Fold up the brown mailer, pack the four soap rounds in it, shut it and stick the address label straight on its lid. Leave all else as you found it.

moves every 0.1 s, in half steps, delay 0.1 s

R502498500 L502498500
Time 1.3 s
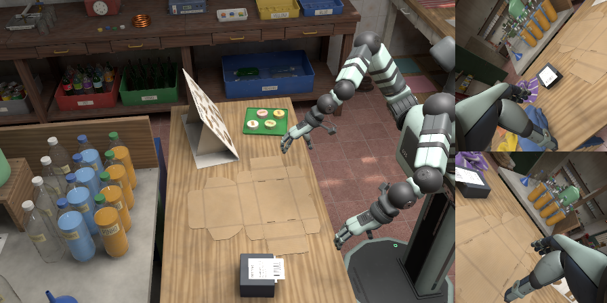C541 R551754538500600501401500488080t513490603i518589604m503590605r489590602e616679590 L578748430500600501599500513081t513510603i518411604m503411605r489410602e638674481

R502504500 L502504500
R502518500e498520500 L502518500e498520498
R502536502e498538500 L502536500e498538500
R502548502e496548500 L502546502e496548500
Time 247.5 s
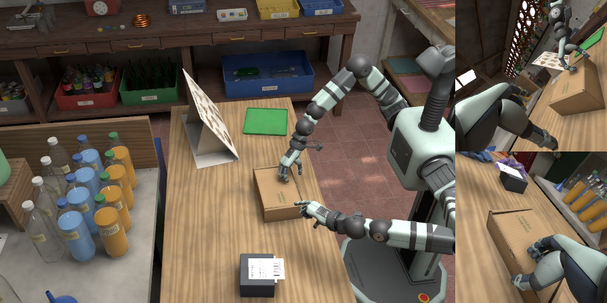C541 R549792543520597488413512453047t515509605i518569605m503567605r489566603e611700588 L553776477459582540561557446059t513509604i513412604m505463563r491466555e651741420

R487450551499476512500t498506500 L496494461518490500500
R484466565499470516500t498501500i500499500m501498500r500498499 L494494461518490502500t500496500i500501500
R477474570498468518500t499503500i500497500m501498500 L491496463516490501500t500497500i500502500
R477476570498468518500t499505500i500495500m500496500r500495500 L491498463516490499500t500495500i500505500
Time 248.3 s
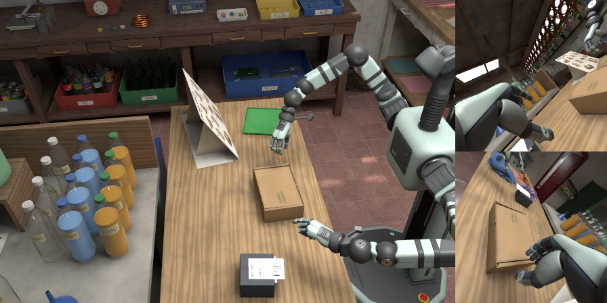C541 R541778569503600492440495420030t513517605i518561605m503560605r489560602e613698607 L548775460451569553567568472042t513498605i513424606m505463562r491466555e656748418

R481476571499468516500t500501500i500499500m500499500r500499500 L492496461518488500500t500499499i500502499m500500501r500500501
R481476571501468516500t500502500i500497500m500496500r500497500 L491496463518490502500t500497500i500504500
R480476568500468518500t500503500r500496500 L491494463516490501500t500495500i500505500
R482480559499474514500t500504500i500496500m500495500 L494496461516490499500i500506500
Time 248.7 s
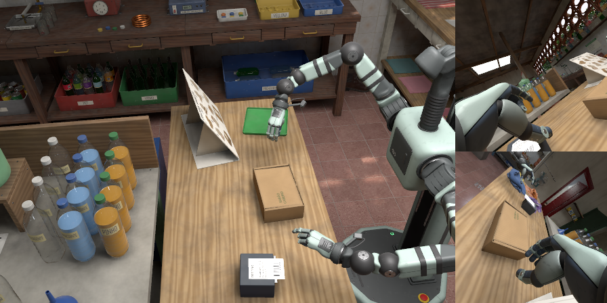C541 R536773583492599491462489408024t513520604i518557605m503557605r489557602e612702618 L546774452447562558569571487038t513496605i513428605m505463563r491466555e657750417

R493492531499486506500t500504500i500496500 L493496463518490500500t500496500i500505500
R501498508t500505499i500498500m500499500 L491494463518490502500t500495500i500505500
Rt500499500m500499500 L492496461518490502500i500504500
Rt500501500i500499500 L494496461518490502500t500494500i500505500
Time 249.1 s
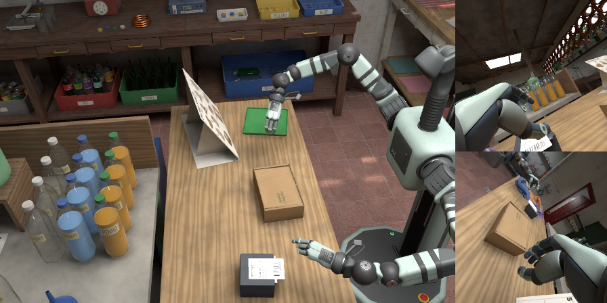C541 R534771589489599490471487405015t513526604i518554605m503554605r489553602e610706623 L544773443442554561569572502029t513490605i513434605m505463563r491466555e656751418

Rt500507498i500495499m500497499 L493496463518490502500i500505500
Rt500501500i500499500m500499500 L495496471514492501500t500496500
Rm500501500 L497496486t500496500
L502496498502498500500t500498500i500502500
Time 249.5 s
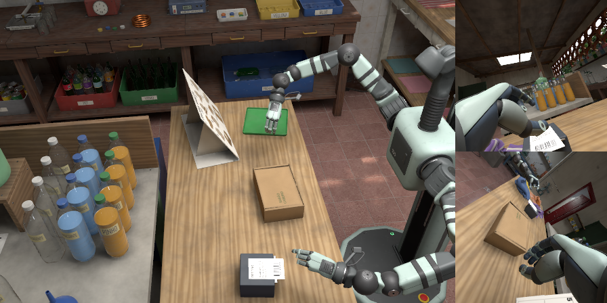C541 R534771589489599490471487405011t513528603i518551605m503552605r489553602e610706623 L542772436438547563569571514022t513485605i513439605m505463563r491466555e654753418

Lt500494499i501506499m500500498r500500499
Ri500501500 Lt499498500i499500500m500500499r501500500
L498518504t500496500i500502500r501500500
L491562507t499500500i499498500m500500501r500500501
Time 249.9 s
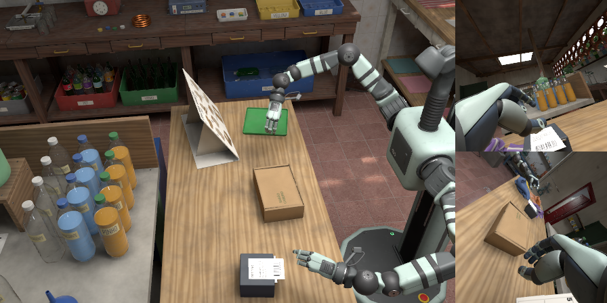C541 R534771589489599490471487405014t513526604i518553605m503554605r489553602e610706623 L542772436438546563568572515016t513481604i513442605m505463561r492466555e654753418

L485592511500498500500i500499500
L479592510
L475570510
L469538509
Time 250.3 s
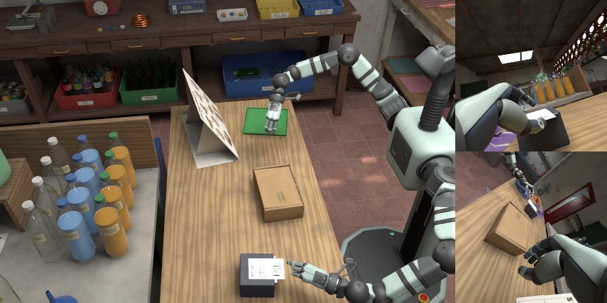C541 R534771589489599490471487405015t513526604i518553605m503554605r489553602e610706623 L538790437437547562568571515017t512481604i513441605m505463562r492466556e645757420

L463514507
L459504504
L466502503
hold
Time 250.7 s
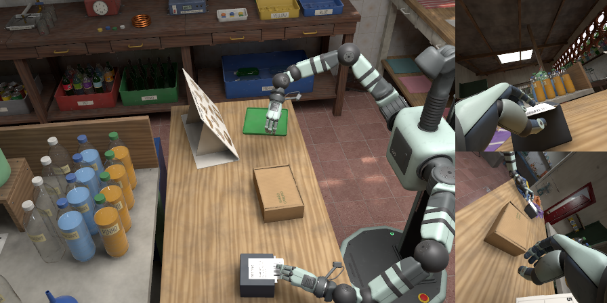C541 R534771589489599490471487405015t513526604i518553605m503554605r489553602e610706623 L530794438437547562568572515017t512481604i513440605m505463562r492466556e634762425

L498500502
hold
Lt500497500i499502500
Lt500496500i499504500
Lt500496500i500504500
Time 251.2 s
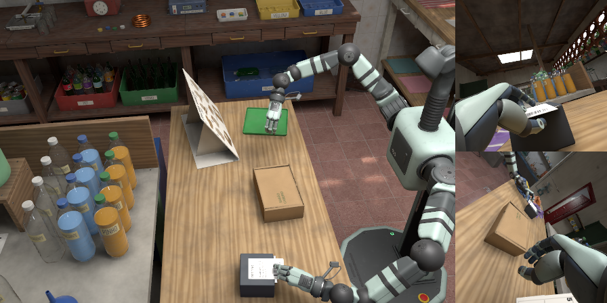C541 R534771589489599490471487405015t513526604i518553605m503554605r489553602e610706623 L528794438437547562568572515016t512481604i513441605m505463562r492466555e632763426

Lt500496500i500505500
Lt500496500i500505500
Li500504500
Lt500497500i500505500
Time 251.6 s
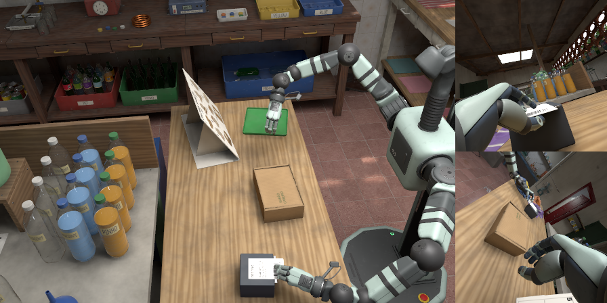C541 R534771589489599490471487405015t513526604i518553605m503554605r489553602e610706623 L528794438437547562568572515008t512476604i513446605m505463562r492466555e632763426

Lt500497500i501505500
Lt500496500i501505500
Lt500496500i501505500
Lt500499500i500505500
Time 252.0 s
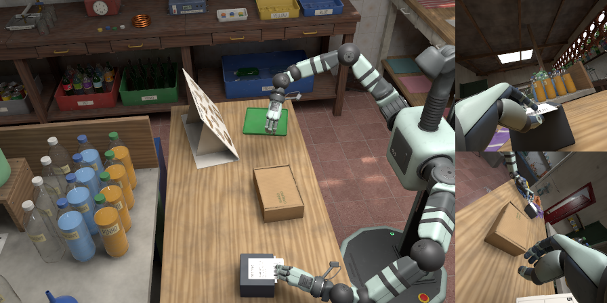C541 R534771589489599490471487405015t513526604i518553605m503554605r489553602e610706623 L528794437437547562568572515004t512474605i514452605m505463562r492466555e632763426

Lt500500499i500505500
Lt500495499i500503499r500501500
Lt501491498i501506497m500500498r500500499
Lt502486496i502508495m500500497r500500498
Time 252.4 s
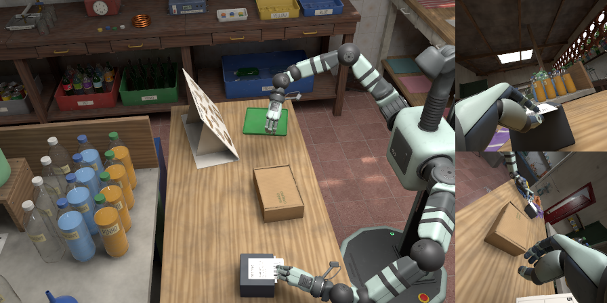C541 R534771589489599490471487405015t513526604i518553605m503554605r489553602e610706623 L528794438437547562568572515001t512474604i514456606m505463562r492466555e632763426

Li501507496
Lt502484496i502510496m500500497r500500498
Li502511496r500500498
L500502500502500498500t501487497m500500497r500500498
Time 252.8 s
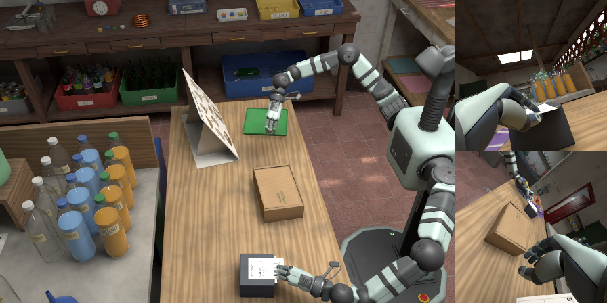C541 R534771589489599490471487405015t513526604i518553605m503554605r489553602e610706623 L528794438437547562568572515000t513470604i514457605m505463559r492466553e632763426

Li501511495r500500498
L500500502m500500497r500500498
L500498502
L500494502t501488496m500500498r500499498
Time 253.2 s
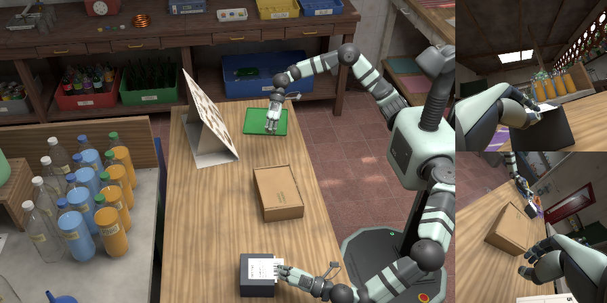C541 R534771589489599490471487405015t513526604i518553605m503554605r489553602e610706623 L528794437437546562568572516000t513469605i516458605m505463556r492465550e632763426

L502488502
L502486502
L504476500t502491497i500507497m500499499r500499498
L510458499t503490496i500508497
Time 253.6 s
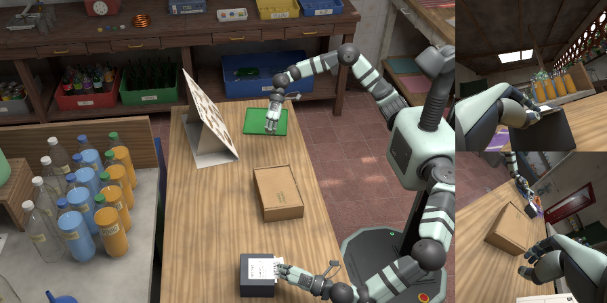C541 R534771589489599490471487405015t513526604i518553605m503554605r489553602e610706623 L528792438437547562568571516000t512468604i516460604m505463554r492464548e633762426

L518438500t503491497i500507498m500499499e536468483
L526422500498500500500t503495499i500504499
L530414505t503496499i501503499m500500501r500501502
L531414515m500501502
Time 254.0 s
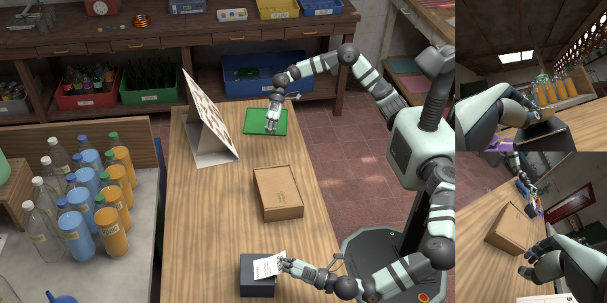C541 R534771589489599490471487405015t513526604i518553605m503554605r489553602e610706623 L531781437437547562569571516000t512468604i514459605m505462553r492463546e640755422

L527428537500498500500r500501502
L518454568m500500502r500501502
L509478593498496500500
L504494609498494500500
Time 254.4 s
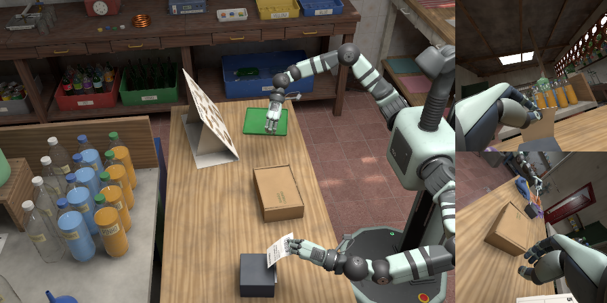C541 R534771589489599490471487405015t513526604i518553605m503554605r489553602e610706623 L536766445437547562568571516000t513468604i515459605m505463555r492465549e650749419

L501498615500494500500
L501500615500494500500
L501500615
L503502615500496500500e444488523
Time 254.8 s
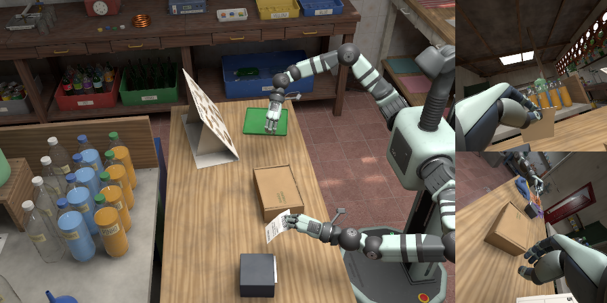C541 R534771589489599490471487405015t513526604i518553605m503554605r489553602e610706623 L536766469434547558568571519000t513468604i515459605m505463556r492465550e646746420

L503502617502494500500
L503500617502494500500
L501500615500494502500
L501500615500494502500
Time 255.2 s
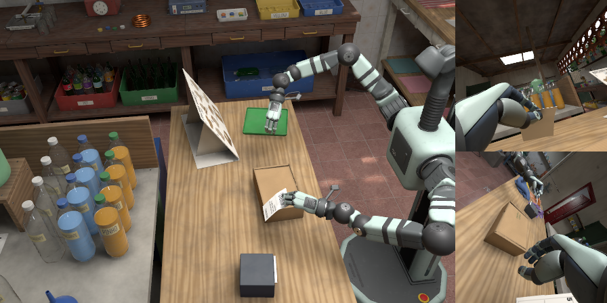C541 R534771589489599490471487405015t513526604i518553605m503554605r489553602e610706623 L536766493432547556567571522000t513468604i515459605m505463556r492465550e633742426

L501500615500494500500
L503500615500494500500
L504500613500494500500e426500579
L502500613500494500500e432506584
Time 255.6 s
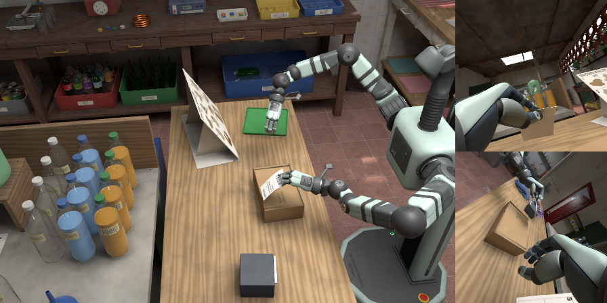C541 R534771589489599490471487405015t513526604i518553605m503554605r489553602e610706623 L535767518429547553566571524000t513468604i515459605m505463556r492465550e616739440

L504500591
L503500549
L503498510
hold
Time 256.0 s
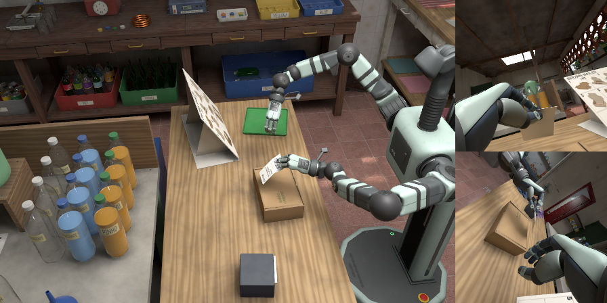C541 R534771589489599490471487405015t513526604i518553605m503554605r489553602e610706623 L535767536428547551565571526000t513468604i515459605m505463556r492465550e605740454

hold
hold
hold
L502498496
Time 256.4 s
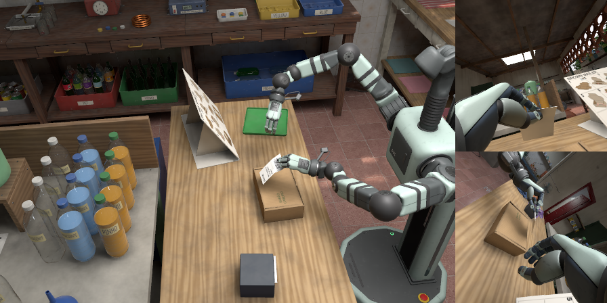C541 R534771589489599490471487405015t513526604i518553605m503554605r489553602e610706623 L535767536428547551565571526000t513468604i515459605m505463556r492465550e606740454

hold
hold
hold
R488510459508500499500 L500506498511500493500
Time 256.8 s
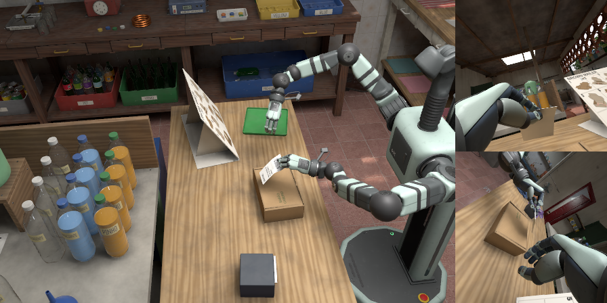C541 R534771589489599490471487405015t513526604i518553605m503554605r489553602e610706623 L535767536428547551565571526000t513468604i515459605m505463556r492465550e606740454

R473524421516500496500 L498514498522500484500
R467530401521500494500 L497526492520500484500
R467530401519502494500 L501534494513500491500
R469528403519502494500 L510538501506500497500
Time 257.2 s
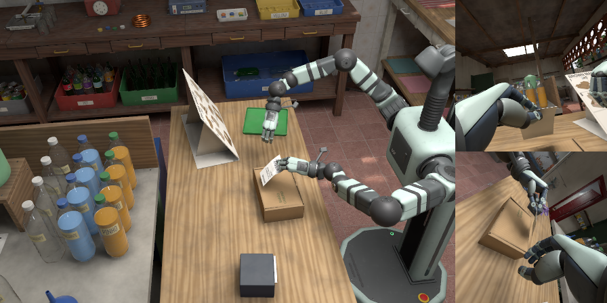C541 R529775576492600500471497404015t513526604i518553605m503554605r489553602e604708611 L535770535432547556571562533000t513468604i515459605m505463556r492465550e606745452

R472526413519500494500 L516540505
R485516446 L522538504e486510519
R498506482 L524538502
L524538504
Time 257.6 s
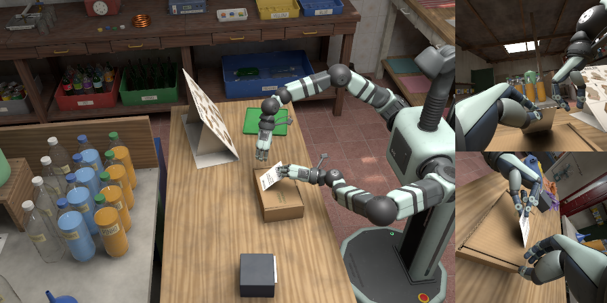C541 R523781559497599512470510405015t513526604i518553605m503554605r489553602e597715597 L537778536433547557572560535000t513468604i515459605m505463556r492465550e604746455

L518532506
L510520501
hold
R502498498
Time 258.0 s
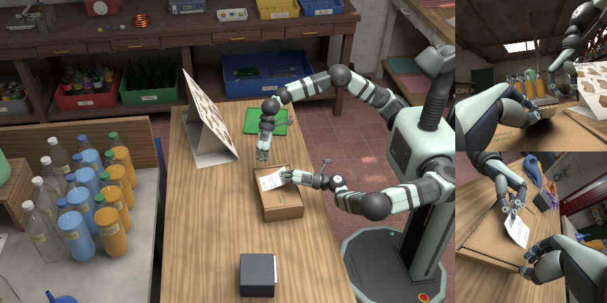C541 R523781559496599511470510405015t513526604i518553605m503554605r489553602e597714597 L540785536433547557572560535000t513468604i515459605m505463556r492465550e601747460

hold
hold
hold
L504500502
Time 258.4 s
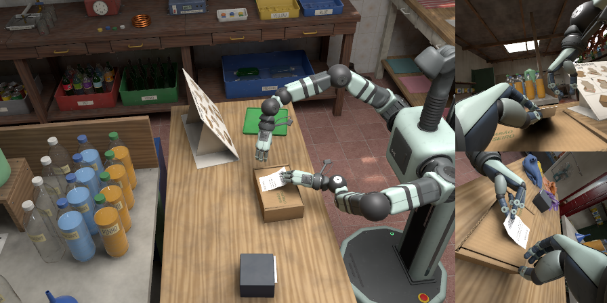C541 R523781559496599511470510405015t513526604i518553605m503554605r489553602e597714597 L540785536433547557572560535000t513468604i515459605m505463556r492465550e601747460

hold
hold
L504500500
hold
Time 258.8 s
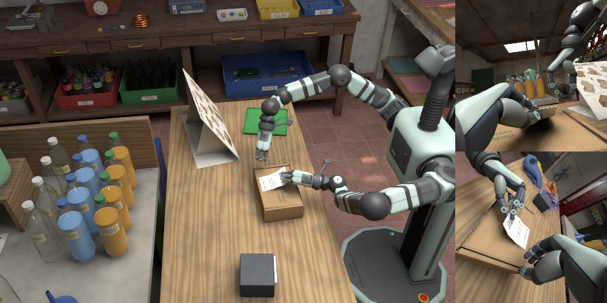C541 R523781559496599511470510405015t513526604i518553605m503554605r489553602e597714597 L540785536433547557572560535000t513468604i515459605m505463556r492465550e601747461

hold
R504514458502500500500
R506530418
R507538406502500498500
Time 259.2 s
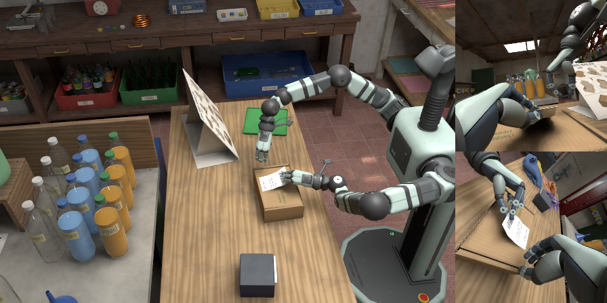C541 R523782556496599512470510405015t513526604i518553605m503554605r489553602e596715595 L540785537433547557572561535000t513468604i515459605m505463556r492465550e601747461

R505536420
R505540450
R504538482
R504524498
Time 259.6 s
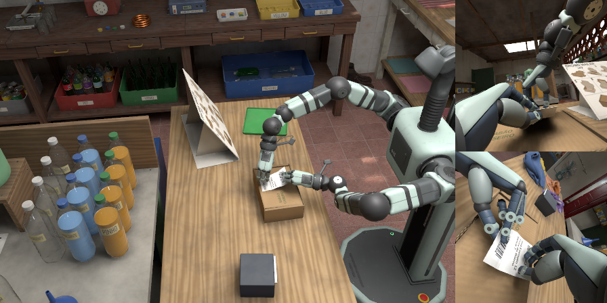C541 R524791539497599513470511405015t513526604i518553605m503554605r489553602e594721585 L540785536433547557572560535000t513468604i515459605m505463556r492465550e601747461

hold
Ri500501501
hold
Ri500502501
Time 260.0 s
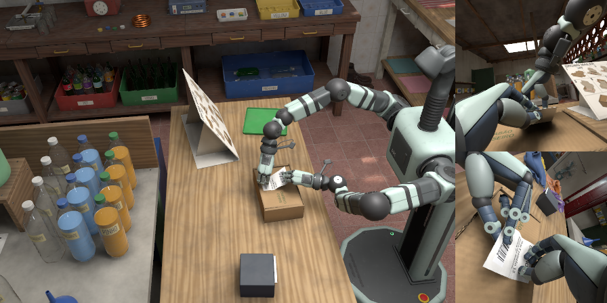C541 R524793539496599512470511405014t513526604i517552605m503554605r489553602e593722584 L540785536433547557572560535000t513468604i515459605m505463556r492465550e601747461

R504508504i500503501
R504510504
Ri501504501
R504512504
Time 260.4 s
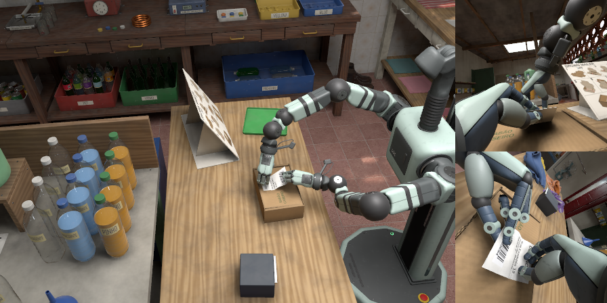C541 R524793539496599512470510405013t513526604i517551605m503554605r489553602e593722584 L540785536433547557572561535000t512468604i515459605m505463556r492465550e601748461

hold
Ri500505502
Ri500506502
hold
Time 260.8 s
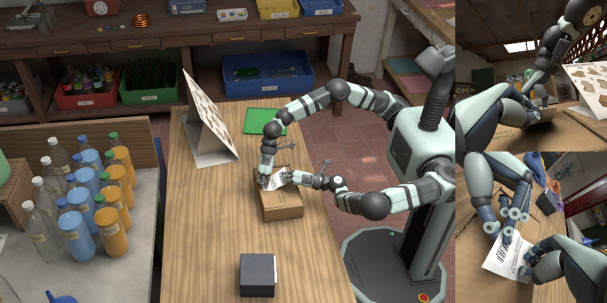C541 R523793538496599512470510405013t513526604i518551604m503553605r489553602e593722584 L540785536433547557572561535000t512468604i515459605m505463556r492465550e601748461

Ri500507502
Ri501508502
Lt502496499i500502499
Lt501499500i500501500
Ri501509502 Lt500501500i500499500
hold
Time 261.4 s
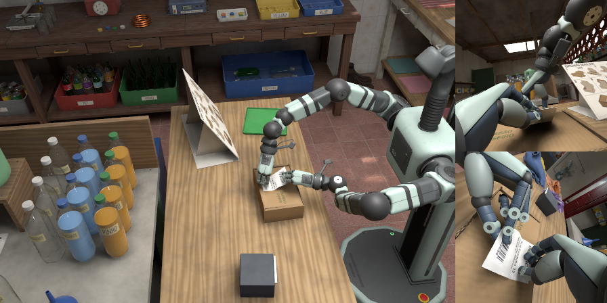C541 R524793539496599512470510405014t513526604i518551605m503553605r489553602e593722584 L540785536433547557572561535000t512469605i515460605m505463556r492465550e601748461

Lt501501500i500498501
Ri500509502 Lt501501500
Ri500510502 Lt501503500i499495502
Lt501506500i499491501m500500502r500500502
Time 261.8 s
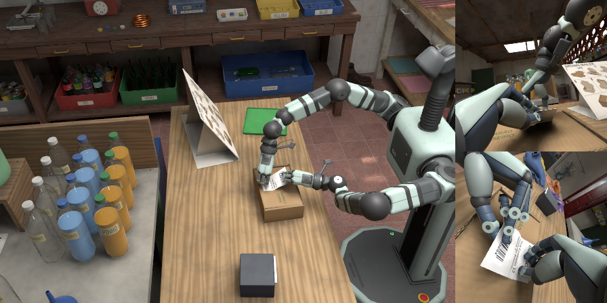C541 R524793539496599512470510405014t513526604i518552605m503553605r489553602e593722584 L540785536433547557572561535000t512470605i515459605m505463556r492465550e601748461

Lt502507499i499491500m500501504r500501503
Li499494500m500500504r500501504
Ri501511502 Lt503504500m500500504r500501503
Ri501511503 Lt503506500i499496500m500500502r500500502
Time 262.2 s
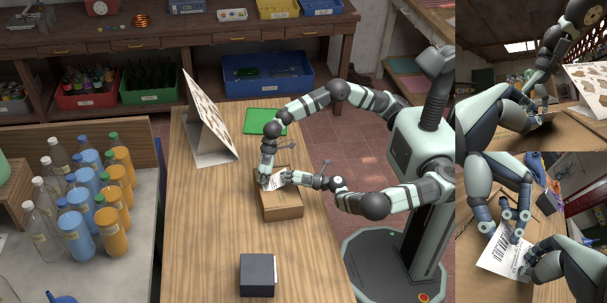C541 R524793539496599512470510405014t513526604i517552605m503553605r489553602e593722584 L540785536433547557572561535007t511476604i514451605m505463559r492466553e601748461

Ri501512503 Lt504508500i499495500r500500502
L504498502i499496500m500500501r500500501
L508498503t504507500i499497500
L524502506t505507501i500497500
